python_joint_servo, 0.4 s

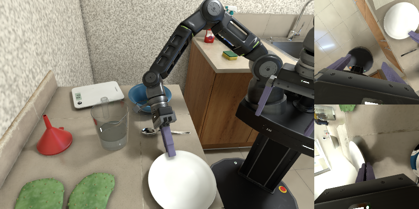R joints 65 34 37 100 27 47 -24, 553 -300 30, 45 69 -57, -31 -47 -82, 4. L joints -62 24 -20 94 -7 77 45, 387 -66 203, 0 0 -100, 0 -100 0, 110. Torso joints 571. Camera 914 -93 537, -64 -48 -60, -63 78 4
right.servo_j([1.137, 0.593, 0.647, 1.747, 0.465, 0.821, -0.423])
right.gripper.move(0.004)
left.servo_j([-1.080, 0.414, -0.351, 1.646, -0.120, 1.346, 0.781])
left.gripper.move(0.110)
torso.move(0.571)

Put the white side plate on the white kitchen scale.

right.servo_j([1.245, 0.541, 0.714, 1.728, 0.564, 0.970, -0.472])
right.gripper.move(0.000)
left.servo_j([-1.080, 0.413, -0.352, 1.647, -0.121, 1.345, 0.781])
